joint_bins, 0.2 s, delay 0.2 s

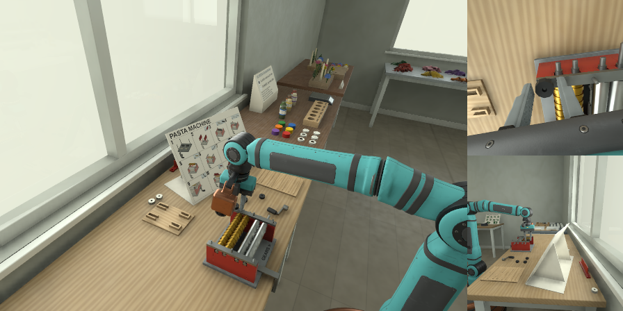R joints 7 -4 102 0 81 -103, 615 -70 113, 1 0 -100, -99 -10 -1, 34. Base. Camera 358 576 740, 34 -78 -53, -90 -43 6

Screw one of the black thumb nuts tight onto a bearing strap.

129 128 128 129 128 128 0 128 128 128
